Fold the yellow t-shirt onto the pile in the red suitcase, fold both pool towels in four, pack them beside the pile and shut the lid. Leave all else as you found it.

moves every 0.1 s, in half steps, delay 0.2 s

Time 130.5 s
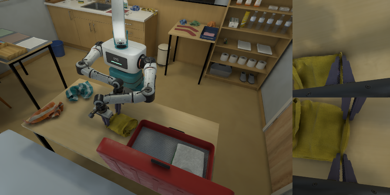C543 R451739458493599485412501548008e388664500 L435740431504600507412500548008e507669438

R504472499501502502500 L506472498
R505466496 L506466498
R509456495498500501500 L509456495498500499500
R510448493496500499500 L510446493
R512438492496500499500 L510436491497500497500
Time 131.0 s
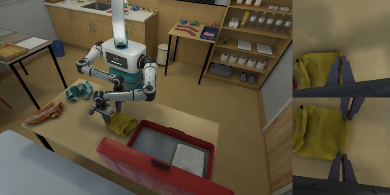C543 R452732458492599486413500549008e390661500 L437732430504600507413500549007e508666437

R511430488496500499500e511460501 L512430490495500497500
R511426488494500500500e509456504 L510426491
R507426490494500500500e507460504 L507426490496500499500e497458503
R504432491493500498500e502466506 L504432491495500497500e490460503
R500438494493498498500 L500438494493498496500e491454507
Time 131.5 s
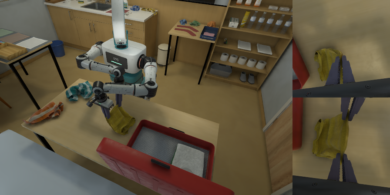C543 R456712455493598481413503549008e392652500 L440713428506600503413503549007e509657437

R498444494493498498500 L496444495493498496500e490448509
R496448493493498498500 L496448493493498498500e491446511
R494454493493498498500 L496454493493498498500e493452512
R495458495493498498500 L496458493493498498500e493460512
R495464495494498500500 L496464495493498498500e491466511
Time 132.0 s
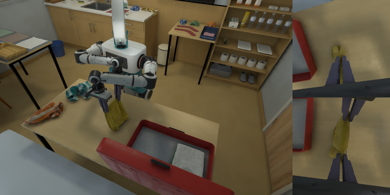C543 R455696453495597475412508547008e392643502 L440696425508600497412509547007e507644439

R495468495494498500500 L496470495494498500500e493468510
R495474495496500499500 L495474495496500499500e493474510
R493476498496500499500 L495476497496500499500
R495478497496498499500 L497480497496498499500
R496482499 L497482497
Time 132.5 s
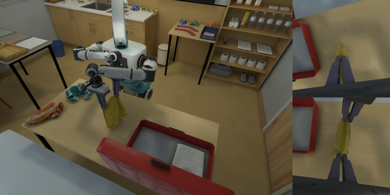C543 R454688452497595470412511546008e390639504 L439688424510599492412512546007e505635443

hold
R498498499
L500500500
R500500500
hold
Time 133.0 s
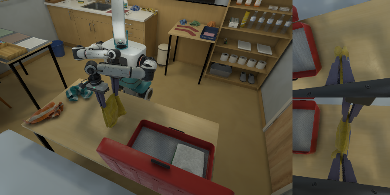C543 R453684451497595468411512545008e388637504 L438685424510599490411513545007e504633443

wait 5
R496496499498496501500 L499496498498496501500
R490492501497492503500 L497492497497492503500
R486490502495490505500 L496490495495490505500
R484490501495490505500 L496490495496490507500
R484490501497490505500 L497490497498490507500
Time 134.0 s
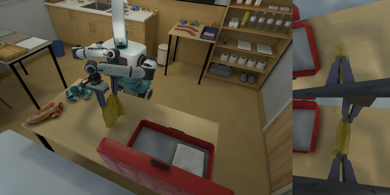C543 R451683452497594467410512541008e387637505 L438683423509599489410513541007e504633444

R482490501498488507500 L495490497498488507500
R480488502496486509500 L495488495496486507500
R477486500494486510500 L496486495494486508500
R475484499494484510500 L496486495494484508500
R475484499494482510500 L495484495494482510500
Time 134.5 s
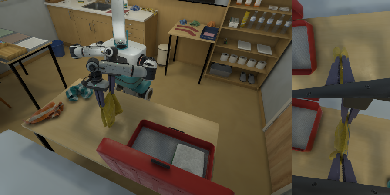C543 R446680452495593463405507530008e383636506 L437680422503599487405507530007e506632444

R471484500493480510500 L493482496493480512500
R469484500493478512500 L491482496493478512500
R465482500493476512500 L491482496494476514500e514488504
R462482498492476515500 L493482496494476514500e516486506
R460482499490474515500 L493482498492474515500
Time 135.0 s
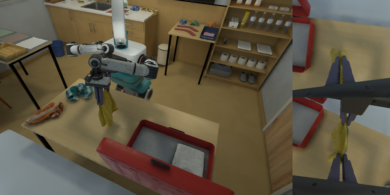C543 R439676452493590456401499514007e377634510 L435676421497598481401499514007e509630444

R460482499492472515500 L491482498492472515500
R458482499492472517500 L489482499492472517500
R456484500490472517500 L489484499490472517500
R454484500493472521500 L490486501493472521500
R452486499496474524500 L487486504496474524500
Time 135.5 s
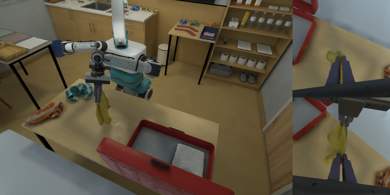C543 R427671451493584446402483486007e366634516 L432671421487595471402483487007e513627446

R454486499497476528500 L487488504499476525500
R454486499499478527500e480486524 L485488506499476527500
R454486499499478527500 L482488509499476527500
R454488500499478527500 L480488512499478525500
R456490500499478525500 L481490514498478523500
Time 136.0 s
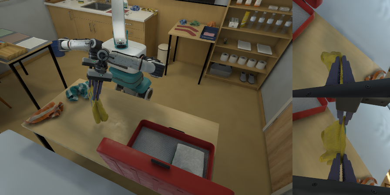C543 R415668451488580442413463467007e358632522 L429668422475590465413463467007e518628446

R458490499500480523500 L483490513498480523500e512494505
R460492499500482523500 L482490516500482523500
R464492498500484521500 L483492515500482521500
R466494497499484519500 L483494515499484519500
R468494499499484517500 L483494515499484517500
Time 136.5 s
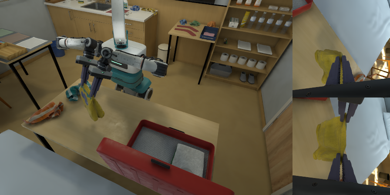C543 R403665450481576438434443450007e353632528 L423664426462582457434443450007e521627447

R473494499499486517500 L485496515501486516500
R477496498498488515500 L487496514500488515500
R478496496499490513500 L491496511499490513500
R479498498501490512500 L489498512499490511500
R481498499499492511500 L491498511501490510500
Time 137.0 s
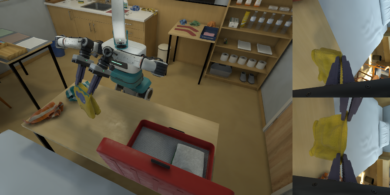C543 R396663450478573435450434444007e349632533 L420663430456575451450434443007e521627447

R483498499498492509500 L493498510501492510500
R485498498500492508500 L492498508501494510500
R487498499500494508500 L492498508500494508500
R492498500500496506500
hold
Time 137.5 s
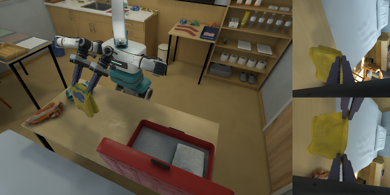C543 R390663449477570433462430440007e346633536 L417662433453571447462430440007e520626447

R500500500
hold
hold
hold
hold
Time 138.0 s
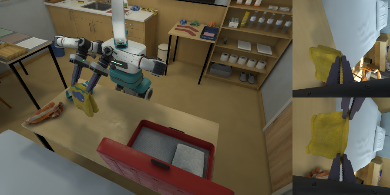C543 R389663449477570432464429439007e346633537 L416662433452570447463429439007e519626447

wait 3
B497500507
B490500520
B482499536
R504498501 L504498501498498501500 B476499550
R504498501 B471499561
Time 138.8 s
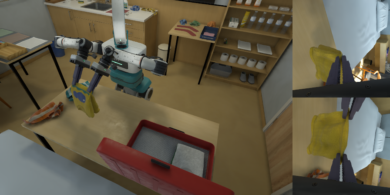C543 R393663449478570432465429438007e347633535 L420663433454570446465430438007e523626450

L502500501 B468498566
B468498567
L501498502 B470498564
B473498557
B478499545
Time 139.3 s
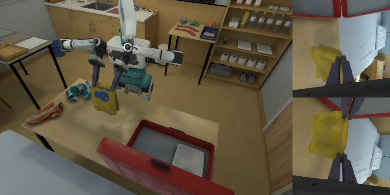C543 R426663450494570429480429432007e361633523 L456662441468570436480429432007e552626480

B486500530
L498502499 B494500514
R495502497 L495502495 B499500505
B501500508
L500500500 B501500517
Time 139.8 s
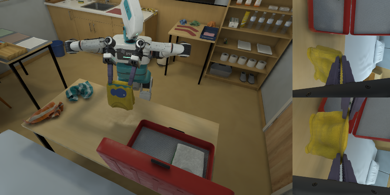C543 R447662455505570429491429430007e372633518 L478662450478570432491429430007e567626503

B500500527
R504500499 B499500535
L502498501 B500500542
B500500549
L502500499 B500500555
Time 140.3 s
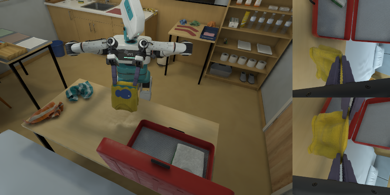C543 R456663452510570429496429429007e377633510 L488663450483570430496429430007e572626510

B500500561
B500500566
B500500571
R502500501 B500500575
B500500577
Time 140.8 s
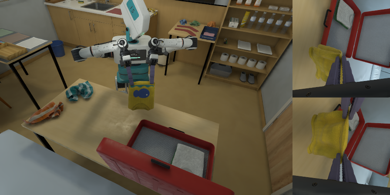C543 R485663452525570433511429430007e395633490 L516662457499570428511429430007e586626533

B500500579
L501500502 B500500581
B500500582
B500500582
B500500580
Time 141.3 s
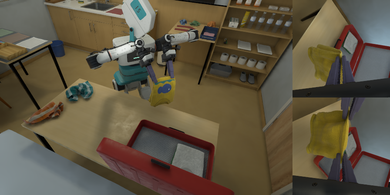C543 R523663461544570444531429437007e426633471 L551662475520570431531429437007e595626569

B500500578
B500500575
B500500572
B500500567
B500500562
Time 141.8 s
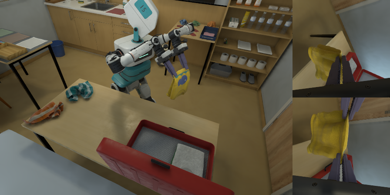C543 R557663482559570459549429449007e462633462 L580662503539570440549429449007e594626606

B500500557
R499500498 L499500498 B500500551
B500500543
R498500499 B500500536
B500500528
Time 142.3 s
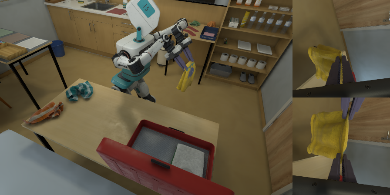C543 R578663504567570474559429462007e490633463 L595662530552570451559429462007e585626633

B500500520
R499500498 L499500498 B500500512
R499500496
B504500501
B512500500
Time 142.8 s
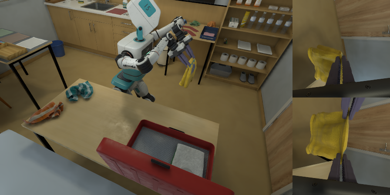C543 R585663514569570481563429468007e501633464 L600662542557570456563429468007e579626644

B520500500
B528500500
B535500500
B541500499
B547500499
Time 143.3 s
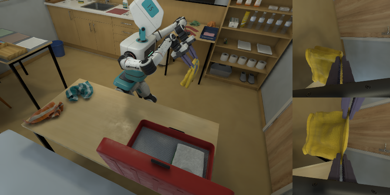C543 R592663510569570481563429468007e508634461 L607662538557570457563429468007e586626640

B553500499
B558500500
B562500500
B565500499
B567500499
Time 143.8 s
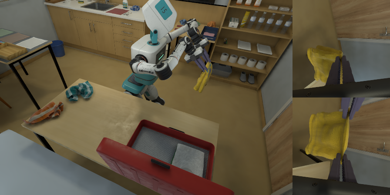C543 R613663499569570481563429468007e532634449 L628662528557570456563429468007e611626628

B569500499
B570500499
B570500499
B569500500
B567500500
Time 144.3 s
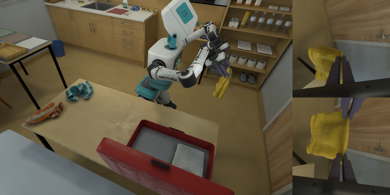C543 R646663483569570481563429468007e565634432 L661662511557570456563429468007e644626610

B564500499
B561500499
B557500499
B552500500
B546500500
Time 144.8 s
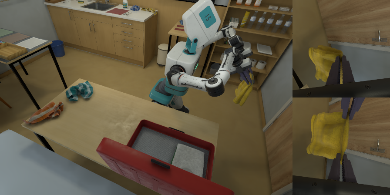C543 R682663464569570480563429467007e597634415 L697663492556570456563429467007e677626594

L498498501 B540500500
B533500499
B526500499
B518500500
B511500500
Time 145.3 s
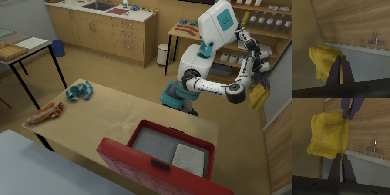C543 R702663454569570480563429467007e619634404 L717663481556570456563429467007e699626583

hold
B500500496
B499500489
B500500482
B500500475
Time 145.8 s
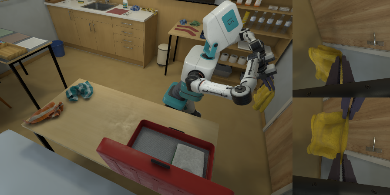C543 R708663450569570480562429467007e623634402 L723662478556570456562429467007e704626580

L499500498 B500500468
B501500462
B501500457
R499500498 B500500451
B500500445
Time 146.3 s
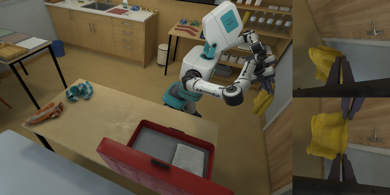C543 R701663441567570474559429462007e610634400 L718662467552570451559429462007e709626568

L498498499500502500500 B500500440
R499500498 L499500498 B500500436
B500500432
B500500428
R498500501500502500500 B500500424
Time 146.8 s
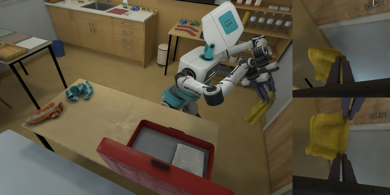C543 R680663418559570459549429449007e584634399 L703662440539570440549429449007e717626543

B500500422
B500500420
B500500418
B500500417
B500500417
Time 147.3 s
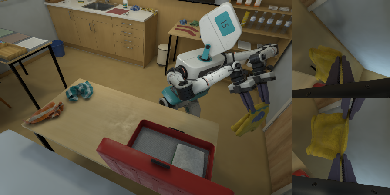C543 R647663399544570444532429437007e550633408 L675662413520570431532429437007e719626507

B500500417
B500500418
B500500419
B500500421
B500500424
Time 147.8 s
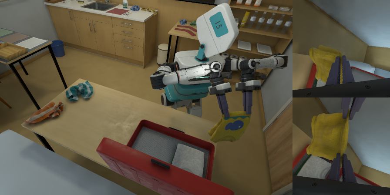C543 R607663389524570433510429430007e517633429 L638662394497570429510429430007e709626470

B500500427
B500500430
B500500433
B500500438
B500500443
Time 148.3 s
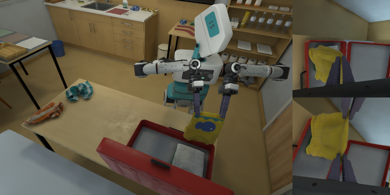C543 R569663392504570429490429430007e495633456 L600662387477570432490429430007e690626440

B500500448
B500500454
R501500498 B500500460
L502500499 B500500466
R502500499 B500500472
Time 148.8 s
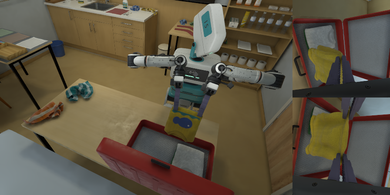C543 R542663401489570429475429434007e483633479 L572662390463570439475429434007e671626422

B500500479
B500500486
R502500499 L502500499 B500500492
hold
L502500499
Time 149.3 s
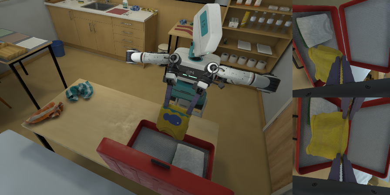C543 R531663407482570431469429437007e480633490 L559662393457570443469429437007e661626415

hold
hold
hold
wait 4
R504500491 L506500490
R509500479 L509500479
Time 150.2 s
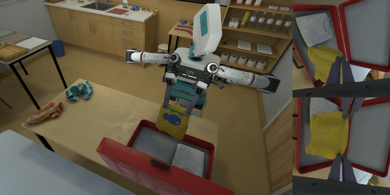C543 R531663407482570431469429437007e480633490 L559662393457570443468429437007e661626415

R511500472498498499500 L511500472498498499500
R511500472 L511500472
R510500470 L513500471
R513498465498500499500 L515500467
R516500462498498499500 L516500462498498499500
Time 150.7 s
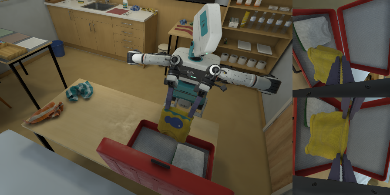C543 R533663401483569430469429437007e483634487 L561662387458570442468429437007e663628415

R515500458498498499500 L516498460
R516500454498498499500 L517498456496498499500
R517498449496498499500 L519500449
R518498445496498499500 L518500447498498499500
R517498443495498497500 L517500443496496499500
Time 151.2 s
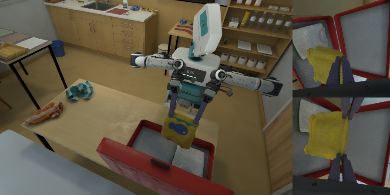C543 R538663389484568429469428438007e488635481 L566662376459569440469428439007e667631414

R516498439495498497500 L517500441496496499500e506504500
R516500437495496497500 L516500439495498497500
R515500435495496497500 L515498435495498497500
R510500433495498497500 L513502434497496497500
R508504427495498497500e540510474 L509506429495496497500
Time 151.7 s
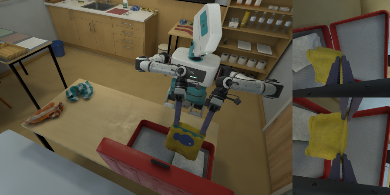C543 R542663373488566426469427439007e497637473 L571662359462567437469426440007e669633414

R507510423495496497500e544512473 L508510425495496497500
R508514425495496495500e544518473 L508514427497496497500
R505516430495496495500e543520475 L506516432495498497500
R504518441493496498500 L504520441495498497500
R503520451493498498500 L503522453495496497500
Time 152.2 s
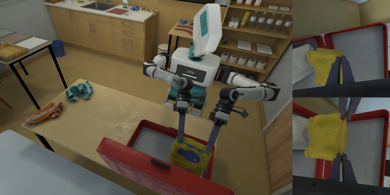C543 R544665352492564424469426441007e509640466 L573665340466567434469426441007e665636411

R501520468495498497500 L502522470
R499518484497498497500 L500518485498498499500
R500520494 L500518494
R501522496 L499522496
R499522498 L501522498
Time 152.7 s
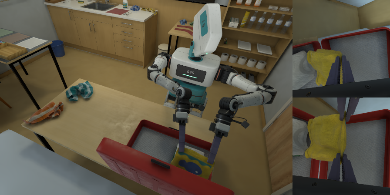C543 R545671343495562422468425442007e516645462 L573671330469566431468425442007e661639410

R499520498 L501520498
R498518499 L500520500
R500518500 L500520500
R500516500 L500516500
R500516500 L500514500
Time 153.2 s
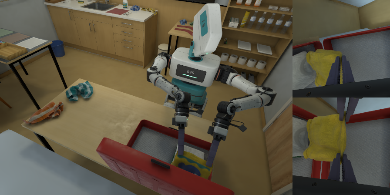C543 R545677342495562422468425442007e515648461 L574677330469566431468425442007e661642409

R500514500 L500514500e500498500
R500512500 L500514500
R500506500
hold
R500500500 L500500500
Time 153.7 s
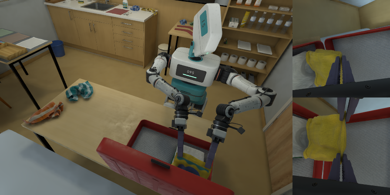C543 R545681342495562422468425442007e514651461 L574680330469566431468425442007e662643409

hold
hold
hold
hold
hold
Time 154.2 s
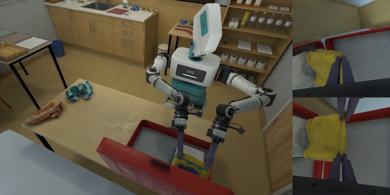C543 R545681342495562422468425442007e514651461 L574681330469566431469425442007e662643409

R499500496 L499502496
R496502493 L497502490
R495504491 L495504489498500499500
R495504491498500501500 L495504491
R495504491 L497504490
R497506490 L497504490
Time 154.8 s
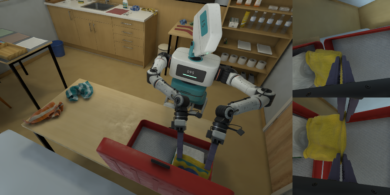C543 R544681341495562422468425442007e515651461 L573681328469565431468424443007e661643408

R497506490 L497506490498500501500
R496508493 L498508492
R496508495498500499500 L498508494
R496508495 L497510497
R497512497498502501500 L498512499
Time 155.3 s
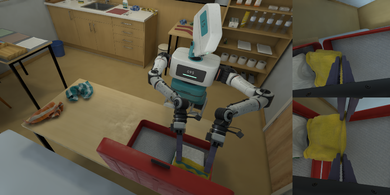C543 R543683338495561421469424443007e517652460 L572683326469565430468424444007e659644408

R500516500 L499516498498500501500
R501518502 L502518499
R498520501 L502520501
R501522502 L501522502
R503520503 L502522501
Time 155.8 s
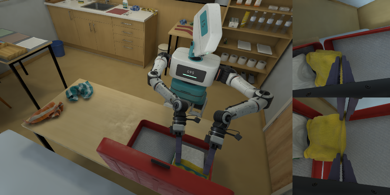C543 R543687338495560420468423444007e516655460 L572687325469564430469423444007e659646407

R506518513502500499500 L505520511502502499500
R511518524504500501500e483496507 L511518524504502501500
R514518534504500501500 L516516535504500501500
R516518541504502501500 L518518541506500500500
R516524543506502500500 L518524541508502500500e529498508
